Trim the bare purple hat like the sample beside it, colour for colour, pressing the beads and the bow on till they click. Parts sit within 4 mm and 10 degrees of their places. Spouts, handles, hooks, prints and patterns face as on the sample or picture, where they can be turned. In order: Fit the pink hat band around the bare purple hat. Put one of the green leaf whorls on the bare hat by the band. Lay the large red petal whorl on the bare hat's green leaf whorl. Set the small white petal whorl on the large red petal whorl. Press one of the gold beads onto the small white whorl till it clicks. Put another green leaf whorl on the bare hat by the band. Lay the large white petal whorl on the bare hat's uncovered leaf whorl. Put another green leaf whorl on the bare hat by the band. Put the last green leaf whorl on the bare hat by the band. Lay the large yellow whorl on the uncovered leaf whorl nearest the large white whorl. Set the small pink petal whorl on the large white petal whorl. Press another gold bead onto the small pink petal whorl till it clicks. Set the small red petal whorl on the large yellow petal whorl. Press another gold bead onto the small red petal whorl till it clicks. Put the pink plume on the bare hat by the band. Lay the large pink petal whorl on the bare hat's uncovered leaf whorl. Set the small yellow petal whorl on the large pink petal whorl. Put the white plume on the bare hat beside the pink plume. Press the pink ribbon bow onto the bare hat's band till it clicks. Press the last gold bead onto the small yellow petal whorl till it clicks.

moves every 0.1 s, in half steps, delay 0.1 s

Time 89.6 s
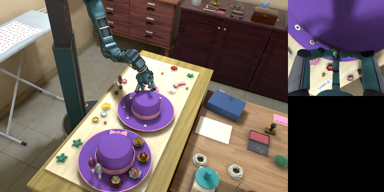C542 R509737517500600500402500522021t500482637i516509637m484509637e455703571

R548470569500490500500
R557494584502488501500
R560508590502488501500
R560506590500488500500
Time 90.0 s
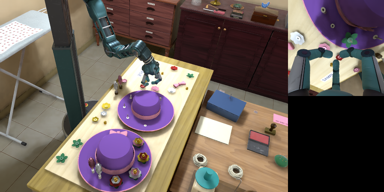C542 R518730530500600500401500515021t500481637i516509637m484509637e460703575

R561506589500488500500
R561506589500488500500
R561508589500488500500
R560508590501488498500
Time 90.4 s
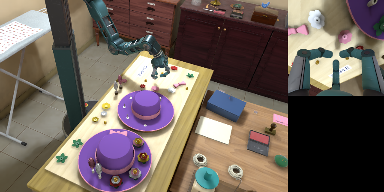C542 R531732549499600500400499506021t500481637i516509637m484509637e466704584

R561506589501488498500
R559506588501488498500
R559506588500490500500
R561506589500490500500
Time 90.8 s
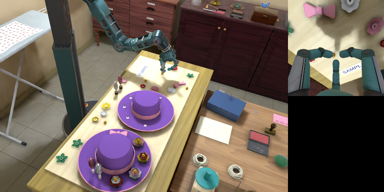C542 R545733568500600500400500497021t500481637i516509637m484509637e472703592

R559506588501490498500
R556510582501492498500
R540518560501494498500
R523524535
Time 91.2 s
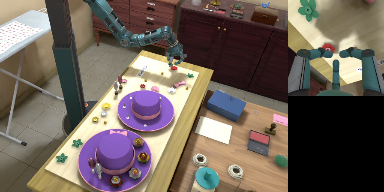C542 R557735587499600500400499490021t500481637i516509637m484509637e480699599

R509520514
hold
hold
hold
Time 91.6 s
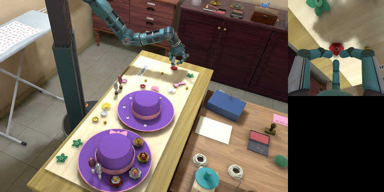C542 R561739591500600501401500489021t500481637i516509637m484509637e481698601

hold
R500520497
R501540496
R500546497
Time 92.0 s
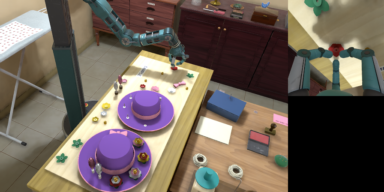C542 R561742591500600501401500489021t500481637i516509637m484509637e480699601

R501536498
R500520500
R500506500
hold
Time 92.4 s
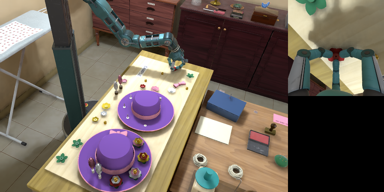C542 R561748591500600501401500489021t500481637i516509637m484509637e479700601

hold
hold
Rt500505500i495497500m505497500
hold
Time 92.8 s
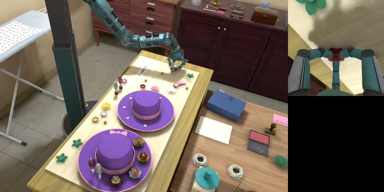C542 R561748591500600501401500489021t500482637i516509637m484509637e479700601

Rt500505500
Rt500500499i499500499m501499499
Rt500502498i496498497m504498497
Rt500504496i494496495m507496495
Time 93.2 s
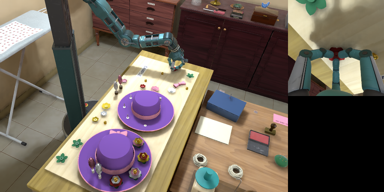C542 R561748591500600501401500489015t500484637i513508637m486508638e479700601

Rt500506496i492496494m508495494
Ri495497496m506497496
Rt500503498i496497497m505497497
hold
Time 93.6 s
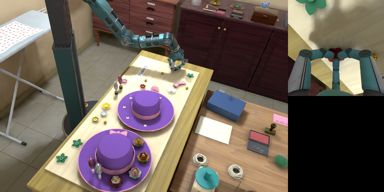C542 R561748591500600501401500489012t500485636i512507636m488507636e479700601

hold
hold
R498480496
R491462488
R475456463500506500500
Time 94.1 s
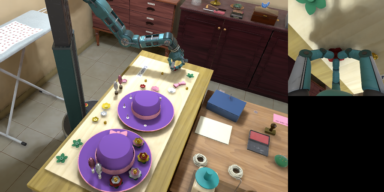C542 R561747590500600501401500489012t500485636i512507636m488507636e479700601

R457462437499512502500
R448470423499516502500
R444474418500518500500t500504498i494497497m506497496
R443476416500518500500t500505497i494496496
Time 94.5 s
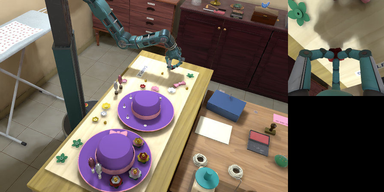C542 R551738577500600500400500498012t500485636i512507636m488507636e473703595

R443476416500518500500m507496495
R443478416499518502500
R443478416499518502500t500504497m506497496
R443476416499518502500t500503498i496497497m505497497
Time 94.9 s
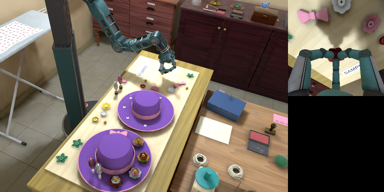C542 R540733561501600500401500510012t500485636i512507636m488507636e469704590

R443476416500520503500
R444476418502520501500
R444476418500520500500
R443476416499520502500
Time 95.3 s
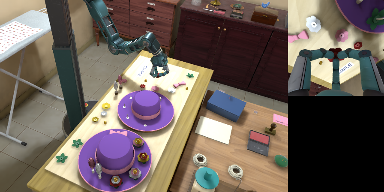C542 R526727541500600501403500526012t500485636i512507636m488507636e464703580

R443476416499520502500
R444476418499518502500
R448482423499518502500
R461498443500514500500
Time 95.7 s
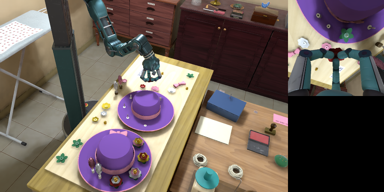C542 R515723526500600501408500538012t500485636i512507636m488507636e461701573

R477514465500508500500
R489514484
hold
hold
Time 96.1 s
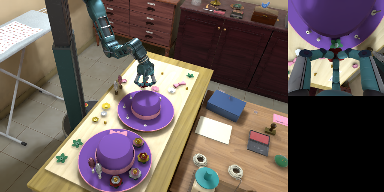C542 R509724517500600501410499544012t500485636i512507636m488507636e459700569

hold
hold
R499522502
R499544502
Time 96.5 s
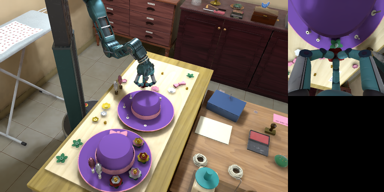C542 R509724517500600501410499544012t500485636i512507636m488507636e459700569

R499546502
R500536500
R498530499
R498526499
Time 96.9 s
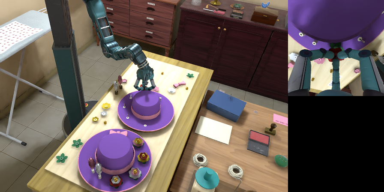C542 R509733517500600501410499544012t500485636i512507636m488507636e457703572

R500526500
R500528503
R500518503
hold
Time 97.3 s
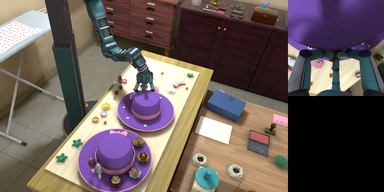C542 R508738517500600501410499545012t500485636i512507636m488507636e455704573

R500500500t500504498i494497496m505497496
Rm506497496
Ri495497497m505497497
Rt500501499i498499499m502499499
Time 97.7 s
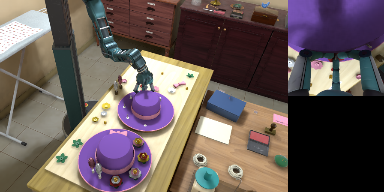C542 R508739517500600501410499544012t500485636i512507636m488507636e455704574

Rt500499500i501500500m499500500
Rt500498500i501501500m499501500
Rt500497500i502501500m498501500
Ri503502500m497502500
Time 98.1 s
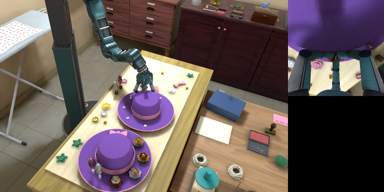C542 R508739517500600501410499544013t500484636i512507636m488507636e455704574

hold
Rm498501500
R500496500
R500478500
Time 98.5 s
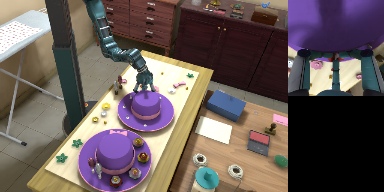C542 R508739517500600501410499544019t500482636i515509636m485509636e455704574

R497454498
R481430485500492500500
R462420474500484500500
R440428457500476500500
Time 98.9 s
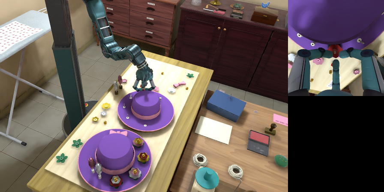C542 R507730516500600500409500543019t500482636i515509636m485509636e456702571

R424450445500468500500
R416480439502464501500
R412504438502464501500
R412524438500464500500
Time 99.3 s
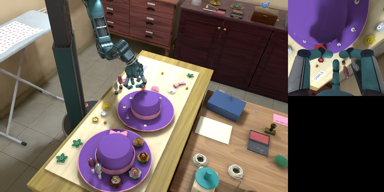C542 R492720505500600500402500522019t500482636i515509636m485509636e451697560

R413536439500464500500
R415542440500464500500
R416540439500464500500
R416542439500462500500
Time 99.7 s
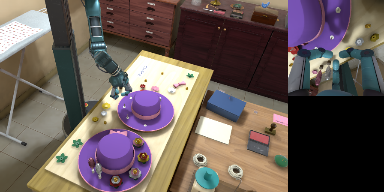C542 R473726492500600501400500495019t500482636i515509636m485509636e441692551

R422544444500464500500
R443544459499474502500
R467540477497486500500
R488526493
